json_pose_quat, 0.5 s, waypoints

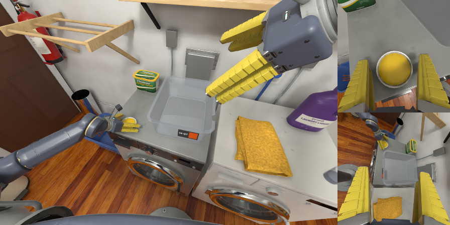R 373 -76 485, 45 52 -72, 89 -24 38, 110. L 551 281 26, 64 -36 -68, -49 -87 0, 110. Camera 99 8 634, 67 7 -74, 10 -100 0
{"right": {"position": [0.373, -0.076, 0.485], "rotation": [0.050, -0.698, -0.613, -0.368], "gripper": 0.110}, "left": {"position": [0.551, 0.281, 0.026], "rotation": [0.102, 0.887, -0.229, 0.387], "gripper": 0.110}}

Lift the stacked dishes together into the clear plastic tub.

{"left": {"position": [0.550, 0.281, 0.016], "rotation": [0.068, 0.925, -0.205, 0.314]}}
